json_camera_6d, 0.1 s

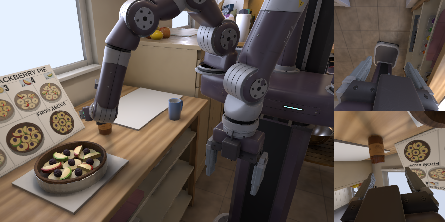R -267 1 886, -40 1 92, -89 23 -39, 85. L 146 150 535, 0 91 42, -81 -25 53, 94. Base. Camera 502, 0 -91 -42
{"right": {"position": [-0.267, 0.001, 0.886], "rotation": [0.217, 0.972, 0.089, -0.891, 0.234, -0.389], "gripper": 0.085}, "left": {"position": [0.146, 0.150, 0.535], "rotation": [-0.582, 0.337, -0.740, -0.813, -0.246, 0.528], "gripper": 0.094}, "base": [0.000, 0.000, 0.000]}

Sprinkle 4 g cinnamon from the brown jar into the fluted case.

{"right": {"position": [-0.256, 0.007, 0.891], "rotation": [0.113, 0.994, 0.010, -0.956, 0.112, -0.271], "gripper": 0.085}, "left": {"position": [0.147, 0.150, 0.535], "rotation": [-0.582, 0.339, -0.739, -0.813, -0.246, 0.528], "gripper": 0.094}, "base": [0.000, 0.000, 0.000]}
